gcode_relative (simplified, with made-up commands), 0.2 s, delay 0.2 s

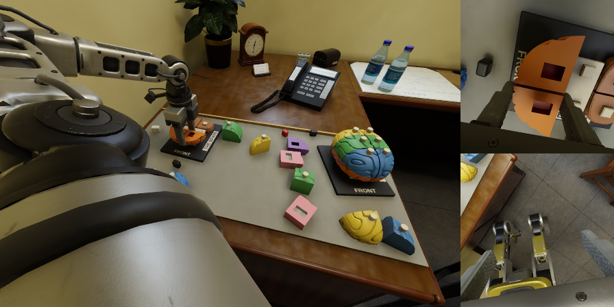R 299 -165 1103, 0 0 -100, 0 -100 0, 110. L 259 546 825, 0 0 -100, 81 58 0, 57. Base. Head 54 45. Camera 87 66 1231, 41 58 -71, 81 -58 0

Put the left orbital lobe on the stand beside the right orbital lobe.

T2 G91 G1 X0.0 Y0.0 Z0.0 A0.0 B0.0 C0.0 S72.3
